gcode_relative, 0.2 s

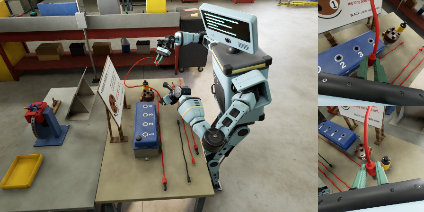R 480 -377 306, 52 52 -68, 71 -71 0, 22. L 469 94 289, 51 -53 -67, -72 -70 1, 15. Base. Camera 524 1101 1083, -3 -77 -64, -100 5 -1

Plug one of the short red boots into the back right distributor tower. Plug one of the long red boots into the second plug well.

T1 G91 G1 X6.7 Y-19.4 Z9.3 A0.3 B-0.3 C-0.9 S1.3
T2 G91 G1 X3.5 Y-48.5 Z0.3 A-0.2 B-0.5 C-0.1 S0.0
